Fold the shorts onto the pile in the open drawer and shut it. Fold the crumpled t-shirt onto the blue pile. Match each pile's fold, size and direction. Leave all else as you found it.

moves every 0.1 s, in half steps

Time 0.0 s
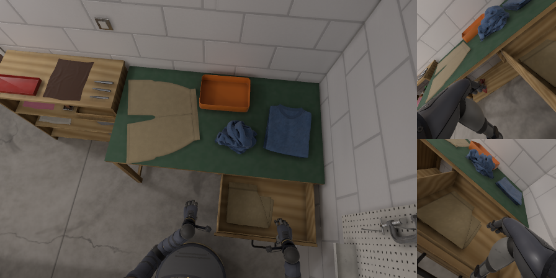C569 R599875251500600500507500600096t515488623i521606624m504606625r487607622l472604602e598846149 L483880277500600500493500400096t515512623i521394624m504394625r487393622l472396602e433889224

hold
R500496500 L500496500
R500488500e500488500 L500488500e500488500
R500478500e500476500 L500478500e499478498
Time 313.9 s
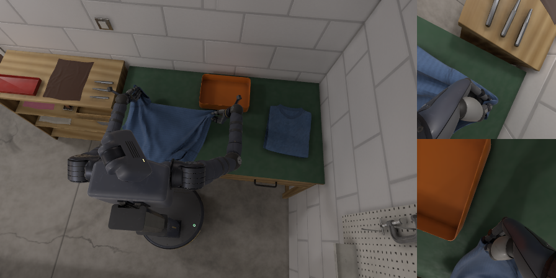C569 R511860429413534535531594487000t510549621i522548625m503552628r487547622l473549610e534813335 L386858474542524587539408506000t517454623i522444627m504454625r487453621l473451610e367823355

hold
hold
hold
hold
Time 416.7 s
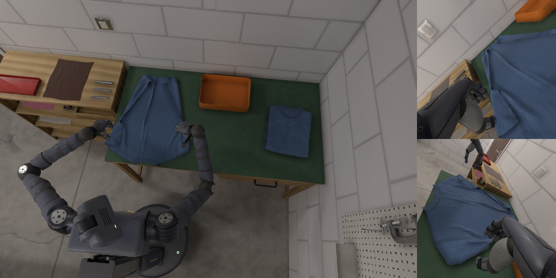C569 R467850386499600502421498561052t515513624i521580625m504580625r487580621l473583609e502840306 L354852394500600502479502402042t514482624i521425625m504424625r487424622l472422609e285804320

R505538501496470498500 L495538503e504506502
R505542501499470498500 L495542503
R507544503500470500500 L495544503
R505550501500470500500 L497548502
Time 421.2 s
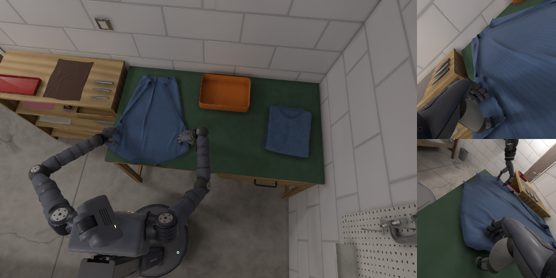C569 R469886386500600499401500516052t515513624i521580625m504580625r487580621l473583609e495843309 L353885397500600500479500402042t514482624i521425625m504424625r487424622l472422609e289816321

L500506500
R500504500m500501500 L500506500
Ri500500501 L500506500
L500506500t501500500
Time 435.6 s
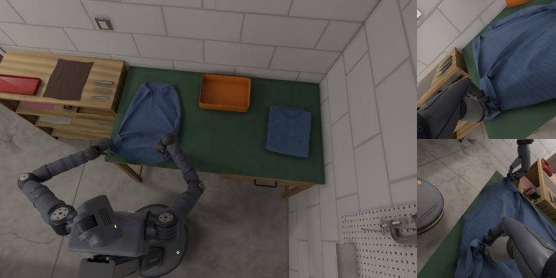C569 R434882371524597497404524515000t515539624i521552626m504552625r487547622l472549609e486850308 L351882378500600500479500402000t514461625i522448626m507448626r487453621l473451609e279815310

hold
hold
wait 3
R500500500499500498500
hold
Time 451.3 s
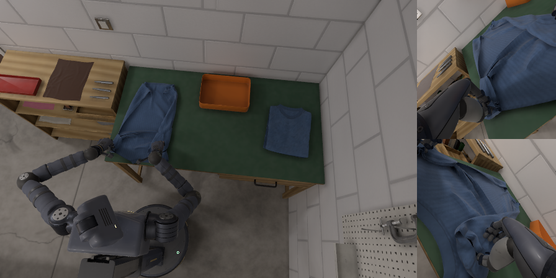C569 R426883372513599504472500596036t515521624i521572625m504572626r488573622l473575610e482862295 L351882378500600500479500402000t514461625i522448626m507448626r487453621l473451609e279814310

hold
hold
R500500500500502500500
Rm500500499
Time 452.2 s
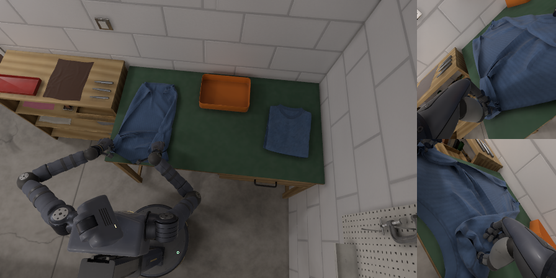C569 R426883372513599504473500596030t515524624i521569625m504570625r488569622l473572610e482862295 L351882378500600500479500402000t514461625i522448626m507448626r487453621l473451609e279814310

R501500495t500504500i500496500m500496500r500495500l500496500
R501500495i500496500r500495500l500495500
R501500495t500503500i500496500m500496500r500495500
R501498495t500503500i500496500m500496500r500495500l500495500
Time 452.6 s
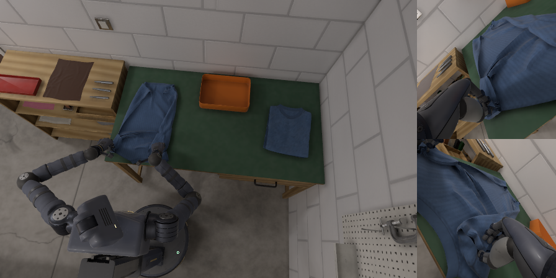C569 R426884371513599504473500596023t515527624i521565625m504566625r488564622l473568610e482862294 L351882378500600500479500402000t514461625i522448626m507448626r487453621l473451609e279814310

R502498496t500504500i500496500r500495500l500495500
R504500495i500496500m500496500r500495500l500494500
R503500493t500504500i500495500m500496500r500495500l500494500
R501500495t500504500i500495500m500496500r500495500l500494500
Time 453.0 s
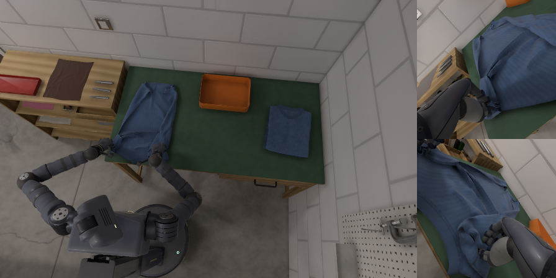C569 R427883369513599504473500596014t515532624i521560625m504561625r488557622l473560610e483862293 L351882378500600500479500402000t514461625i522448626m507448626r487453621l473451609e279814310

R501500495t500504500i500495500m500496500r500495500l500494500
Rt500504500i500495500m500496500r500495500l500494500
Rt500504500i500495500m500496500r500495500l500494500
Rt500504500i500494500m500496500r500495500l500494500
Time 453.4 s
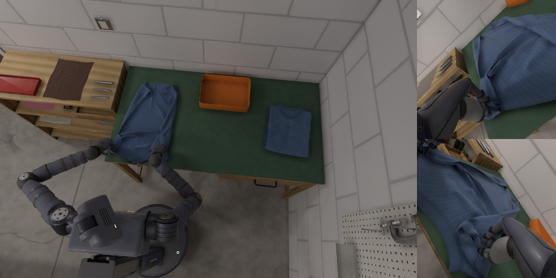C569 R427883369513599504473500596005t516536624i521555626m504557625r488551622l472553610e483863293 L351882378500600500479500402000t514461625i522448626m507448626r487453621l473451609e279814310

Rt499505500i500494499m500495500r500495500l500495499
Rt499505500i500493499m500495500
Rt500507500i500493498m500495500
Rt500508499m500494499
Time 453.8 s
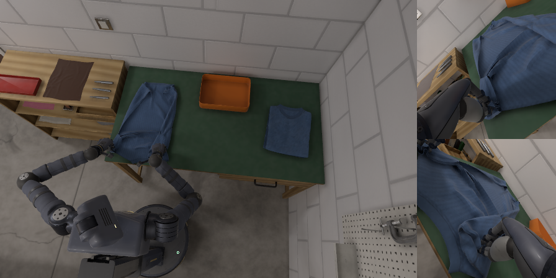C569 R427883369513599504473500596001t515537626i521552626m504553626r488547622l472549609e483863293 L351882378500600500479500402000t514461625i522448626m507448626r487453621l473451609e279814310

Rt500504499i500496499m500494500
Rt500507498m500498499
Rt502524491i498487495m500494496
Rt505541480i497479490m501490493
Rt507550470i496472486m501486492
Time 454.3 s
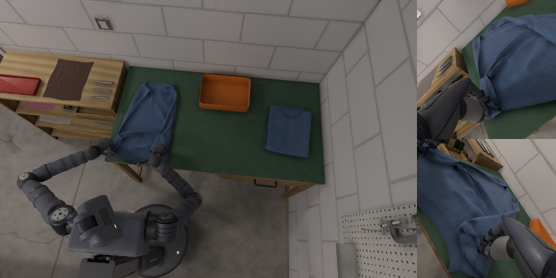C569 R427883369513599504473500596000t515537626i521552626m504552626r488547622l472549609e483863293 L351882378500600500479500402000t514461625i522448626m507448626r487453621l473451609e279814310

R500498500500498500500
R498494501498498501500
R496486500499496503500
R492480502499494505500
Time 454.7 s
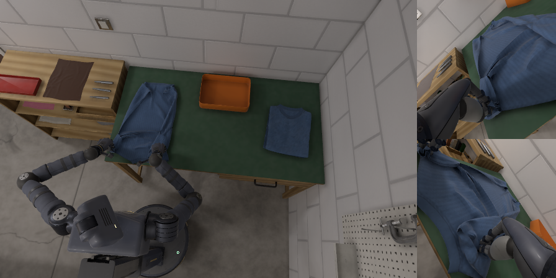C569 R426882369512599504471500596000t516538626i522552626m507552626r488547622l472549609e483862294 L351882378500600500479500402000t514461625i522448626m507448626r487453621l473451609e279814310

R489474504499492505500
R484470505499490505500
R483472506497488507500
R478474506497488507500
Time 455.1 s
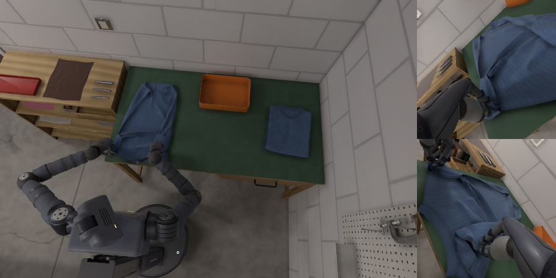C569 R423877370508600503465500594000t516538626i522552626m508552626r488547622l472549609e482860297 L351882378500600500479500402000t514461625i522448626m507448626r487453621l473451609e279814310

R475476506497486507500
R474480507495486508500
R474484507497488507500
R475488506499488505500
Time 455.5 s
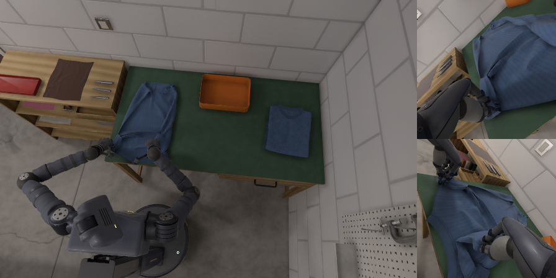C569 R417872372503600501455501589000t516539626i522552626m508552626r488547622l472549609e480858301 L351882378500600500479500402000t514461625i522448626m507448626r487453621l473451609e279814310

R477490504499490505500
R483494503498494504500
R491496501
R498498501500498500500
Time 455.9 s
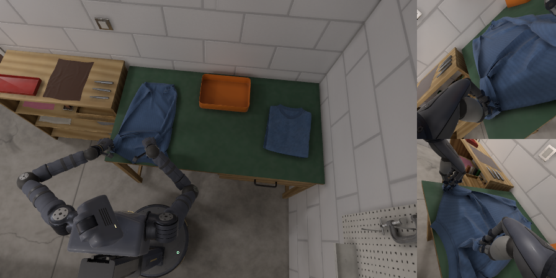C569 R413870372500600499450501587000t516539626i522552626m508552626r488547622l472549609e478858303 L351882378500600500479500402000t514461625i522448626m507448626r487453621l473451609e279814310

hold
hold
hold
hold
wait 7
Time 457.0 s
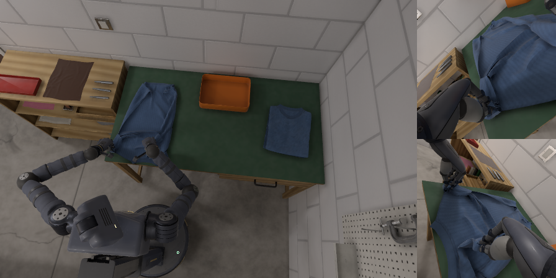C569 R413870372500600500450500586000t516539625i522552626m507550625r488547622l472549609e478858303 L351882378500600500479500402000t514461625i522448626m507448626r487453621l473451609e279814310

Rm498488493
hold
hold
hold
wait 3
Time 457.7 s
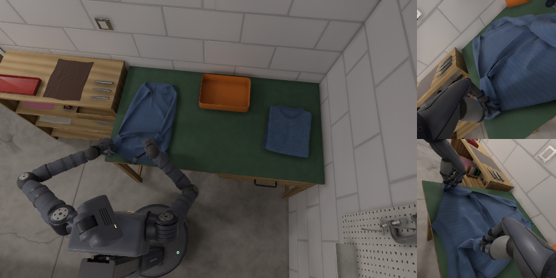C569 R413870372500600500450500586000t515541625i522552626m503547623r488547622l472549609e478858303 L351882378500600500479500402000t514461625i522448626m507448626r487453621l473451609e279814310

R494500501500498500500
R486500504500494500500
R479500508500492500500
R473502509500488500500
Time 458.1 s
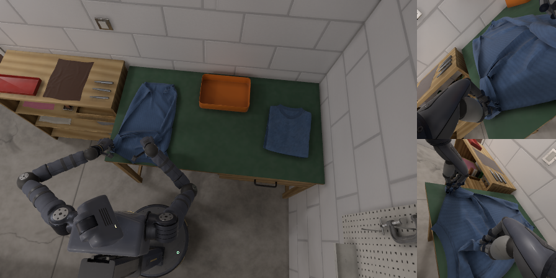C569 R410870373500600500447500585000t515541625i522552626m502547623r488547622l472549609e476857305 L351882378500600500479500402000t514461625i522448626m507448626r487453621l473451609e279814310

R467504511501484502500
R463506513501482502500e493482523
R462508514500482500500e499474529
R466510513500484500500e491478524
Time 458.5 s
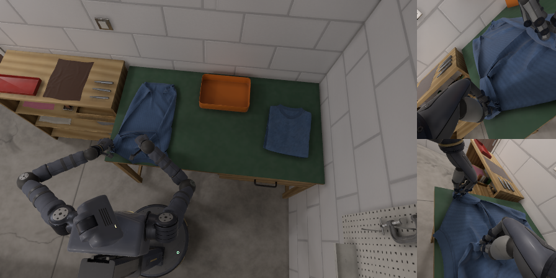C569 R402872377500600500435500576000t514541625i522552626m502547623r488547622l472549609e474853310 L351882378500600500479500402000t514461625i522448626m507448626r487453621l473451609e279814310

R466512513500484500500
R466518513500486500500
R467522511501488502500
R471524510503488501500
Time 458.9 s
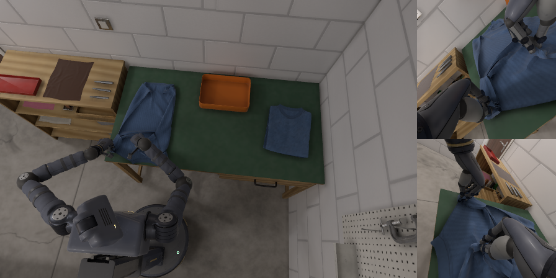C569 R394876379500600500427500569000t514541625i522552626m502547623r488547622l472549609e470851313 L351882378500600500479500402000t514461625i522448626m507448626r487453621l473451609e279813310

R475524508500488500500
R481522507500492500500
R487516506501494502500
R490510503
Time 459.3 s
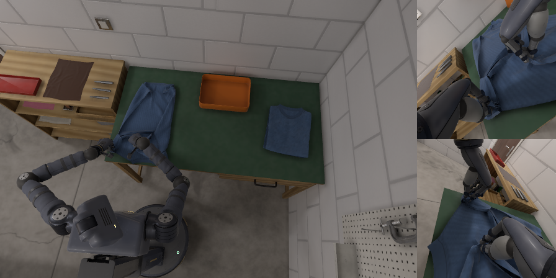C569 R390880381500600500423500564000t514541625i522552626m502547623r488547622l472549609e466851314 L351882378500600500479500402000t514461625i522448626m507448626r487453621l473451609e279813310

R496506500500498500500
hold
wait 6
Rt507543474i496473486m502493496r499502500l500501501
R500498500t504523489i498489495m502504500r499511501l497509502
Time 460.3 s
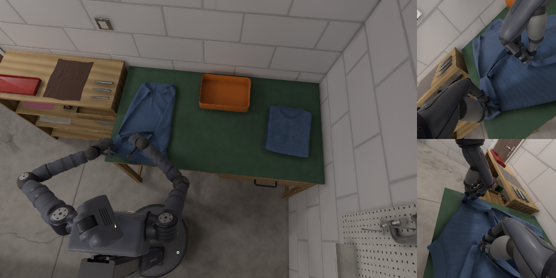C569 R390881381500600500423500563000t514541625i522553626m502547623r488547622l472549609e466851314 L351882378500600500479500402000t514461625i522448626m507448626r487453621l473451609e279813310

Rt501492499i499512500m500520503r498524502l498523502
Rt501475500i499521500m501531504r499530501l500525500
Rt501470500i498524498m501522501r501520499
Rt500477500m502515499
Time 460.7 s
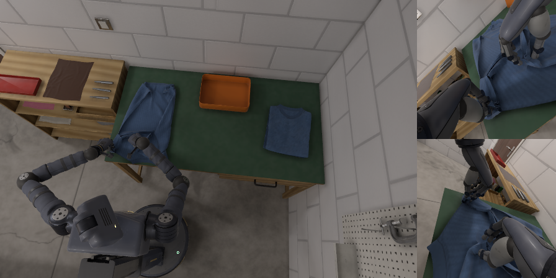C569 R390881381500600500423500563033t515524625i521571626m503574627r486575623l471574610e466851314 L351882378500600500479500402000t514461625i522448626m507448626r487453621l473451609e279813310

Rt500492500i500507499m501504499l501506499
Rt499500500i501500500
Rt500502500m500499500
Ri500499500
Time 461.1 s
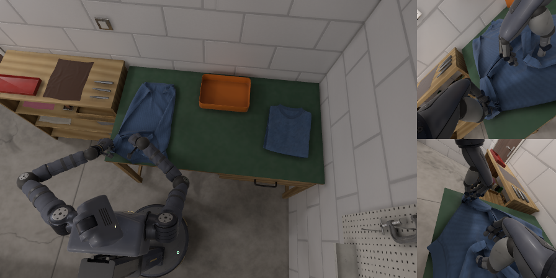C569 R390881381500600500423500563046t515516624i521577625m504577626r487577622l472579609e466851314 L351882378500600500479500402000t514461625i522448626m507448626r487453621l473451609e279813310

R500498500
R498496501
R498494501
R498494501
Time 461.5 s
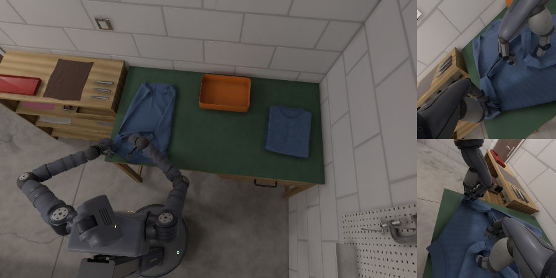C569 R390880381500600500423500563045t515517624i521577625m504577625r487577622l472580609e465851314 L351882378500600500479500402000t514461625i522448626m507448626r487453621l473451609e279813310

R498492504
R498492504
R498490501
R498488501
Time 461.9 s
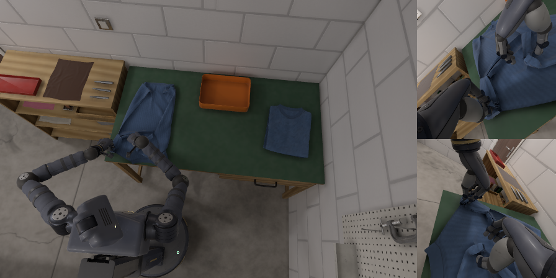C569 R389878382500600500423500563045t515517624i521577625m504577625r487577622l472580609e465850315 L351882378500600500479500402000t514461625i522448626m507448626r487453621l473451609e279813310

R499484503
R505480504500504500500
R514472508501508502500
R525462511504510502500
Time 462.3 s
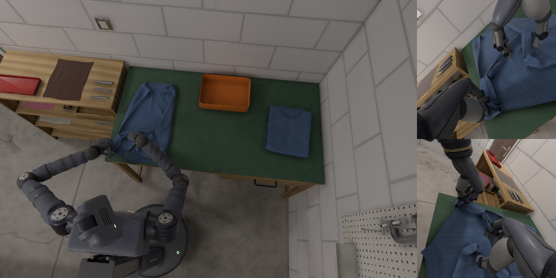C569 R391873383499600501425499566045t515517624i521577625m504577625r487577622l472580609e465849316 L351882378500600500479500402000t514461625i522448626m507448626r487453621l473451609e279813310

R535454516504514502500
R548452522505520504500
R559458528505524504500
R567466530504524502500e543486502
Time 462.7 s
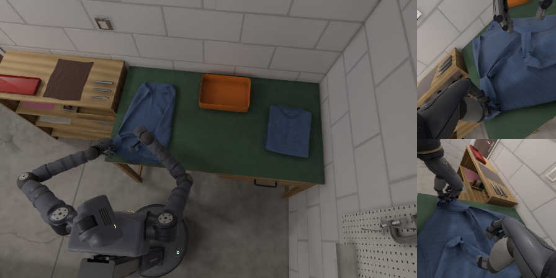C569 R402863389497600505437494577045t515517624i521577625m504577625r487577622l472580609e471847317 L351882378500600500479500402000t514461625i522448626m507448626r487453621l473451609e279813310

R569472529505522504500e547484500
R571476529505522504500
R571478529504522502500
R571482529504520502500
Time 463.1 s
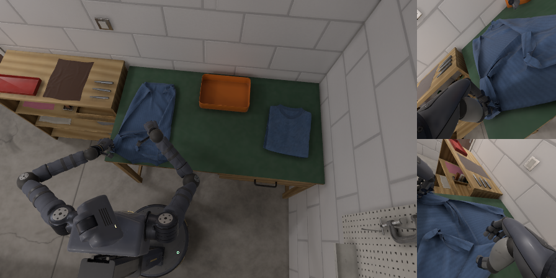C569 R418858396495600509451490586045t515517624i521577625m504577625r487577622l472580609e480844316 L351882378500600500479500402000t514461625i522448626m507448626r487453621l473451609e279813310

R572486534505520501500
R571492537505522501500
R571494537507522503500
R569496538507520503500
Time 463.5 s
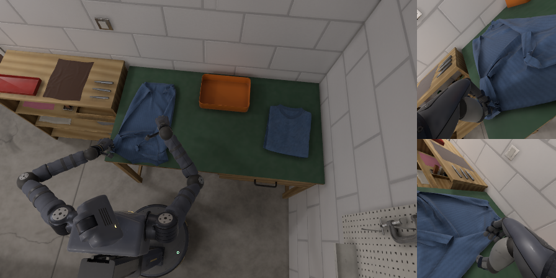C569 R434856404495599514465485593045t515517624i521577625m504577625r487577622l472580609e486843314 L351882378500600500479500402000t514461625i522448626m507448626r487453621l473451609e279813310

R567500541505520501500
R565500545505520501500
R562500545505520501500
R555500541505518501500
